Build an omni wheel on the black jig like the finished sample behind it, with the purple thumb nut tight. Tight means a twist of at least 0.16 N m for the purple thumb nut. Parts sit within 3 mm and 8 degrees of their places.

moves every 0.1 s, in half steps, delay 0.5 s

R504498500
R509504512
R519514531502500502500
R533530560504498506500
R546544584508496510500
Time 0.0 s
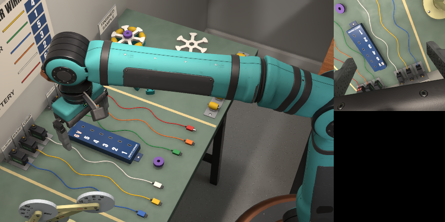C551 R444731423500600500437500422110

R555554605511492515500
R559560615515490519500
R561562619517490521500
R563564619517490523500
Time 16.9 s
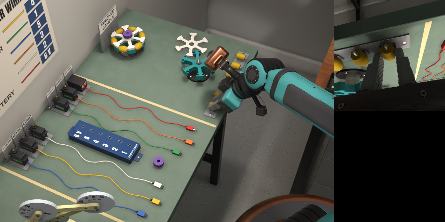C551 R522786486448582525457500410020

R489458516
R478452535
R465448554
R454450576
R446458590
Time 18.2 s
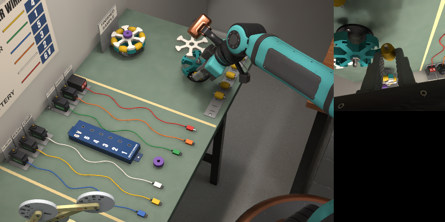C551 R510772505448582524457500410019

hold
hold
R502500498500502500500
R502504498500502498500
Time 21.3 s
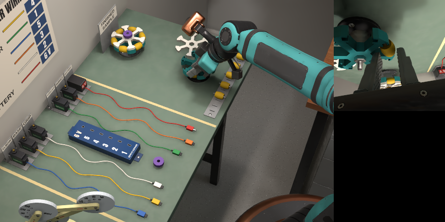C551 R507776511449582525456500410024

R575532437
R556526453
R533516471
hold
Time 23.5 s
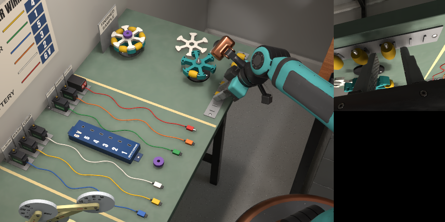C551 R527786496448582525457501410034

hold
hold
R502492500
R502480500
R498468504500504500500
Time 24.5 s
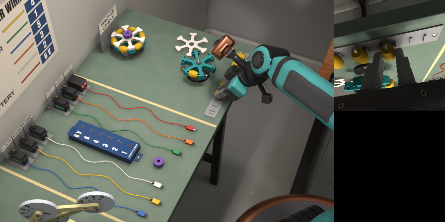C551 R527785496448582525457501410020

R448462552502566500500
R445468556502568500500
R443474557502568500500
R441482559502570502500
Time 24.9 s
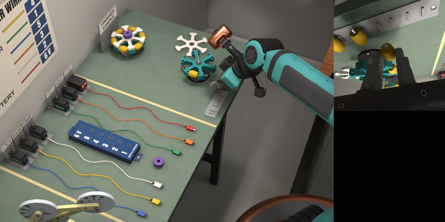C551 R523777500453582533443500418020

R441494559502570500500
R443506559502570500500
R456518548502556500500
R470526535502538500500
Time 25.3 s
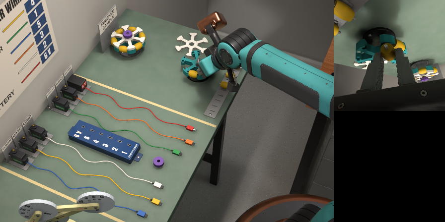C551 R515771509469582548417501445020

R487520517
R496510508
hold
hold
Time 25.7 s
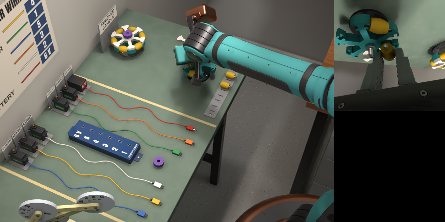C551 R505771518490582556402501481020

hold
R500498496498492500500
R500496492498484500500
hold
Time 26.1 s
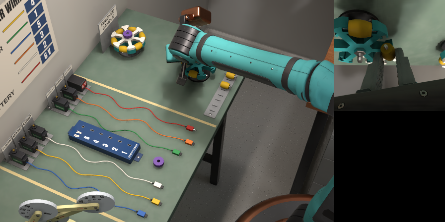C551 R502774522497582558400501493020

R502496494498492502500
hold
hold
hold
R500498498
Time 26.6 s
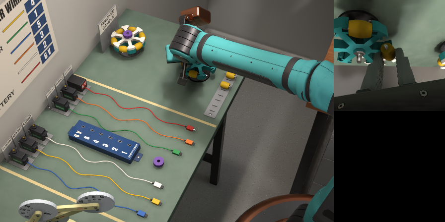C551 R502774522495582557401501490020

R500502498
R500506498
R500510498
R502512498
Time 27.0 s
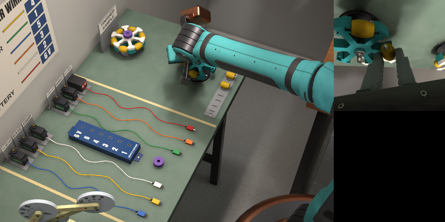C551 R502774521492583556401500486020

R502512500
R502512500
R502510498
R502510498
hold
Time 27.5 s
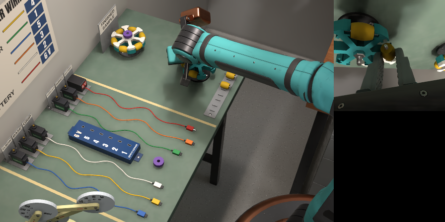C551 R501775521492583556401500486020

hold
hold
hold
hold
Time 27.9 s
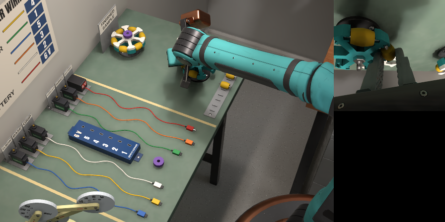C551 R502778521492583556401500486020

R500498498502500500510
R500498498502500500505
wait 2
R502488500
R502472500
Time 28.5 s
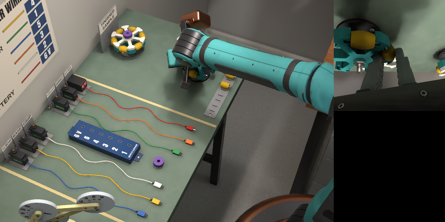C551 R502778521492583556401500486020

R506458496500496500500
R513454489500490500500
R527462477500476500500
R544472464500458500500
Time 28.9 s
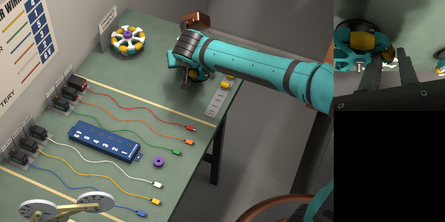C551 R501779521492582557401500486025

R560486459500444500500
R568498457500436500500
R568508461500436502500
R568516465502436502500
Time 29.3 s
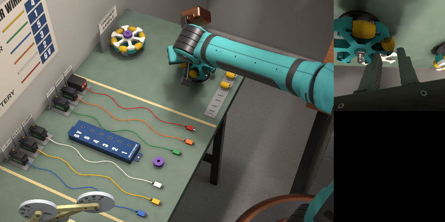C551 R502774521491582556401500484025

R568522467502438502500
R567524469502438500500
R569526469502436500500
R569530471500438500500
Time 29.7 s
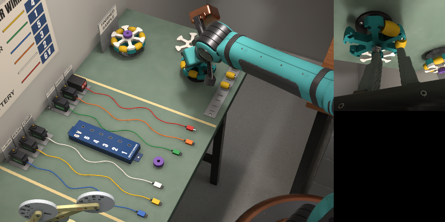C551 R511771515477583551409501458025

R561524477500450502500
R547520482500468502500
R529512489
hold
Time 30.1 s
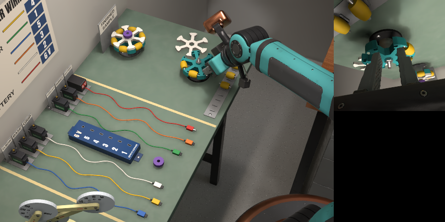C551 R522774510459582540430500429025

hold
hold
hold
R496504504500498500509
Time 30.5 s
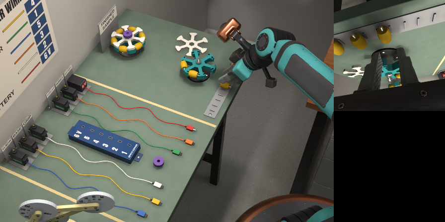C551 R532779506449582527454500411025

R490512506
R490524508
R494532504500498500500
R498530500
R500520498
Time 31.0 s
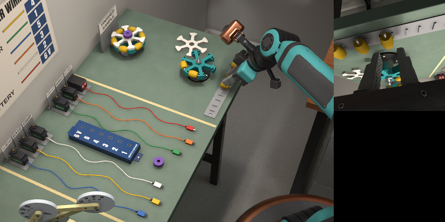C551 R534780505448582525456500410025

R502510498
hold
hold
hold
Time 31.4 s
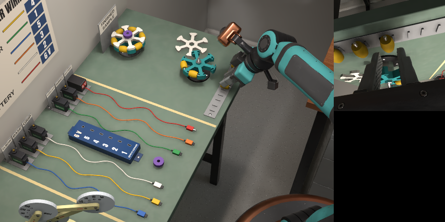C551 R532783506448582525457500410025

hold
R500498498500500500466
hold
hold
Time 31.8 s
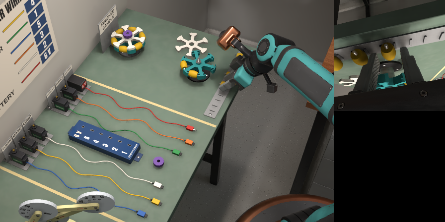C551 R532786506448582524457500409034

R502498500
R502492500
R502482500
R500470500500512500500
R496462502500532500500
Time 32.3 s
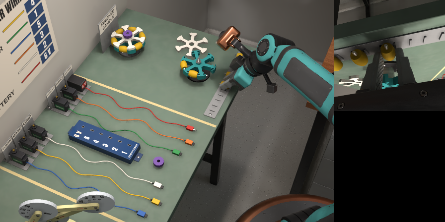C551 R532786506448582524457500409020

R494462504502552500500
R492466504502562500500
R492474506502566500500
R492478506502566500500
R492480508502568500500
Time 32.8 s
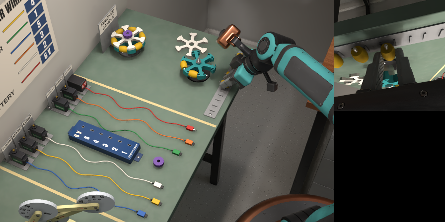C551 R532784506448582525456500410020

R492480508502568502500
R490482510500568502500
R490482510500572500500
R489482512500576500500
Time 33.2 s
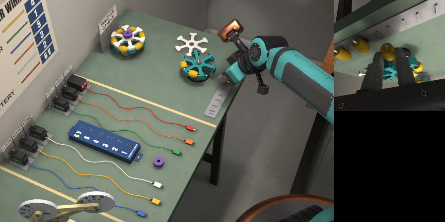C551 R531779507459582540430500428020

R489482514502584500500
R487482513502590500500
R485484513500596500500
R483488511500600500500
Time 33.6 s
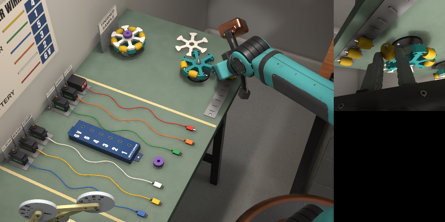C551 R529776508477582553409500460020

R484494509500600498500
R484500507500598498500
R482508505498584498500
R482512505498566498500
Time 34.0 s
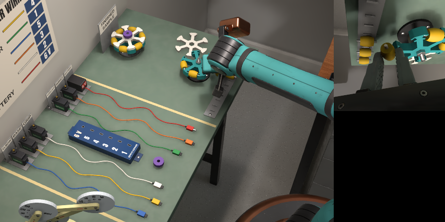C551 R527774510502582558400500504020

R488510503498542498500
R494506502
hold
hold
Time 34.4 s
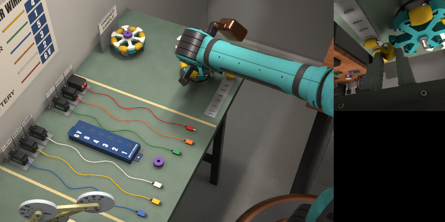C551 R524772512532582548418499557020

hold
hold
R500500498498500502500
R500504498498500504500
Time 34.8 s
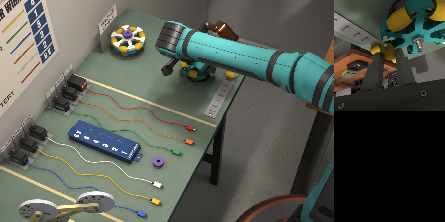C551 R521774513546581536438500578020

R502508498
R502510498
R502510498
R500512498
R500512498
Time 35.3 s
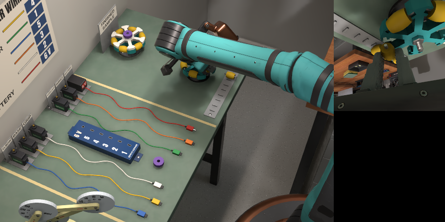C551 R521775513546582535439500579020

R500510498
R502506500
hold
hold
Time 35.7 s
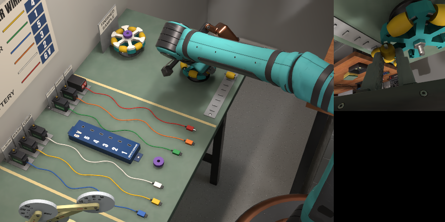C551 R521776513545582535439500579020

hold
hold
R500498498500500500510
R500498498500500500505
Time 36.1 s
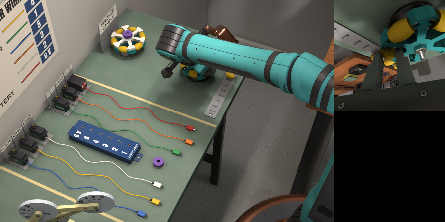C551 R521778513545582535439500579020

hold
R502498498
R502488498
R502472498
R506460500500486500500
R512456505500464500500
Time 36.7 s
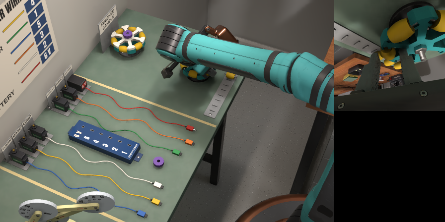C551 R521778513545582535439500579029

R522464509500440500500
R528478511500422500500
R529492513502410500500
R529498513502404500500
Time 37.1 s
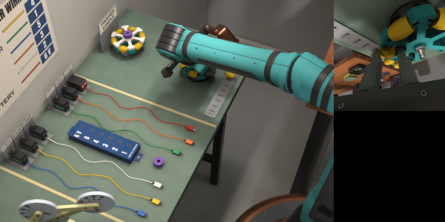C551 R521777513545582535439500579025

R530502511504404502500
R528504507504406502500
R526504505504412502500
R522504503504420502500
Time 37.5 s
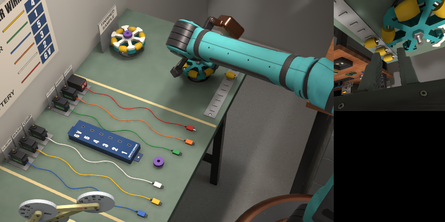C551 R524771514534583545419501559025

R520506501504426502500
R520508499502430502500
R520508497502432502500
R520510497502432500500
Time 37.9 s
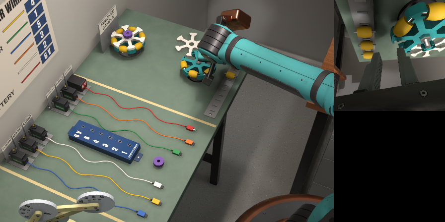C551 R528772517506583556400500509025

R518512495502432500500
R518512493502430502500
R518514491502428502500
R520516491502434502500
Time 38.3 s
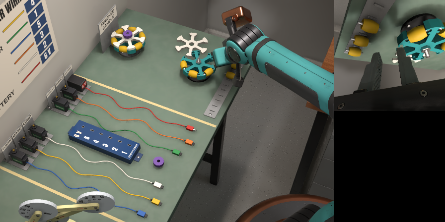C551 R532774517480582553406500465025

R522520491502444502500
R520516493502460502500
hold
hold
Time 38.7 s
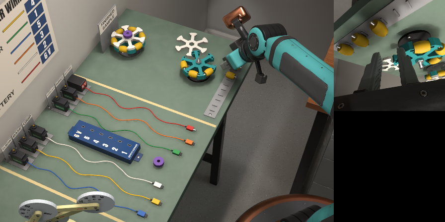C551 R535776516462582542426500432025

R502500498
hold
hold
R494506504498500500509
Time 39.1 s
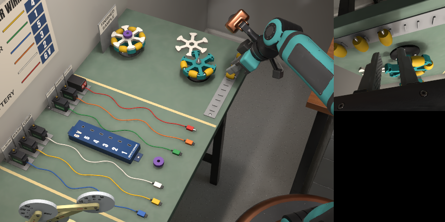C551 R538779515449581528453500412025

R488514507498498498500
R490526508
R494532504
R500528498
R500520498
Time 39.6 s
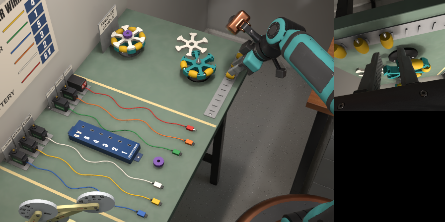C551 R539780515448581526456500410025

R500510498
hold
hold
hold
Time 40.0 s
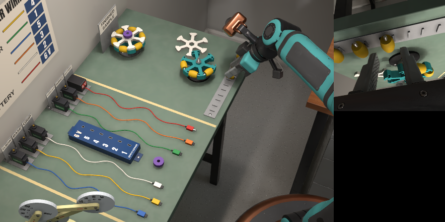C551 R537783516448582524457500410034

hold
R502498498500500500466
hold
hold
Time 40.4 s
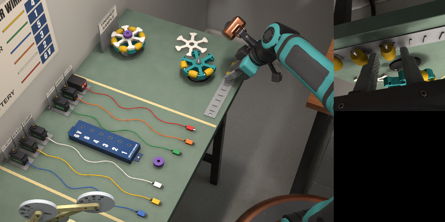C551 R537786516448582524457500410034

hold
R500492500
R500482500
R498468504502506502500
R493458512502518502500
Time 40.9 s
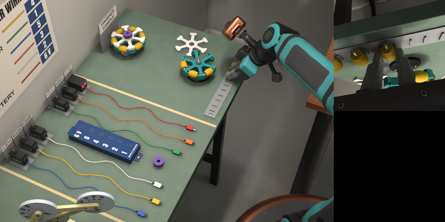C551 R537786516448582524457500410020

R487454519502536500500
R483456527500554500500
R481460531500568500500
R479466531500572500500
R477470529502572500500
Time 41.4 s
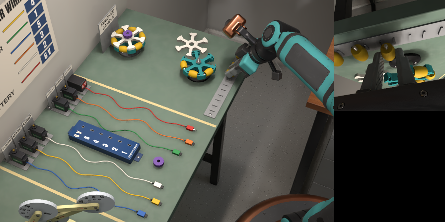C551 R537783517448582526456500410020

R473474527502568500500
R471478525502568500500
R471482523502566500500
R469484521502570500500
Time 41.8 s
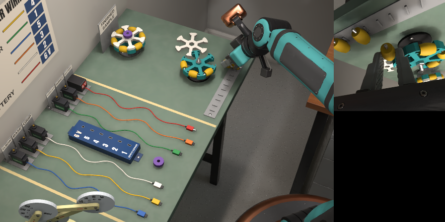C551 R534777521459582539431499428020

R465484520502574500500
R461488518500580500500
R459490518500586500500
R457494516500590500500
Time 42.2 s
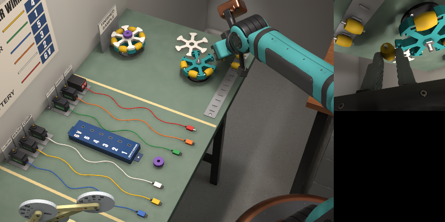C551 R529773526477582552408500460020

R453498514500592500500
R452504510500594500500
R452510504500592500500
R452514500500584498500
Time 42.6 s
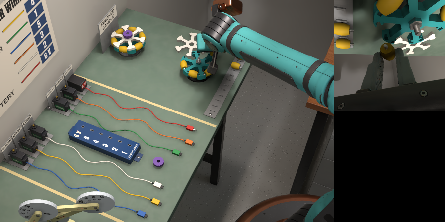C551 R523771529501582557400500502020

R456516498498562498500
R464516498498540500500
R478510497498520500500
R492504498
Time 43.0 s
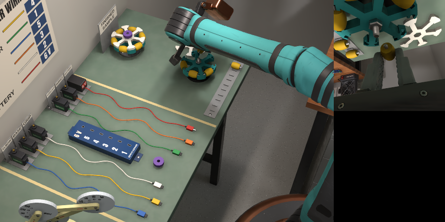C551 R515771531529582549414499551020

hold
hold
hold
R500500500
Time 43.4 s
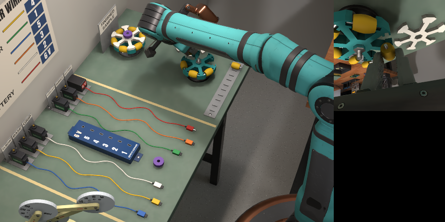C551 R508774531544582537436500577020

R500502500500500502500
R500506500
R500508498
R500510498
R502512498
R502512498
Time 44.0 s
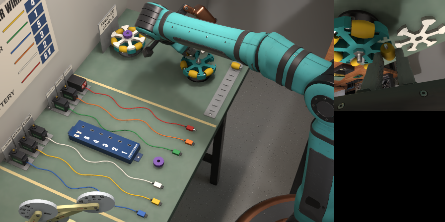C551 R507774531545582535438500579020

R502510498
R502508498
hold
hold
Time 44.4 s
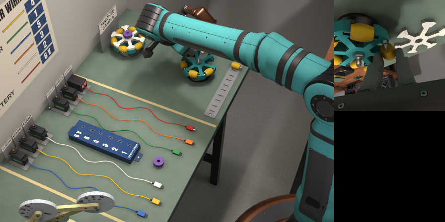C551 R507776531544582535438500579020

hold
R500498498
hold
hold
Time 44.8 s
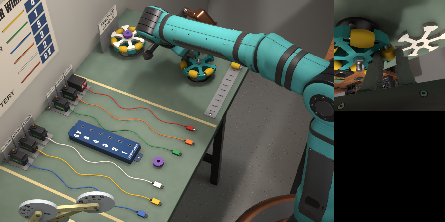C551 R507778531545582535438500579020

R500498498500502500510
R500498498500502500505
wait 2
R502490498
R502474500
R506460500500494502500
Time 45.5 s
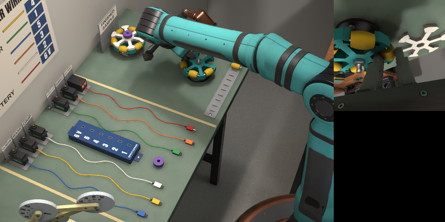C551 R507779531545582535438500579025

R516450499500482500500
R528452499500464500500
R540464498500440500500
R548478496500422500500
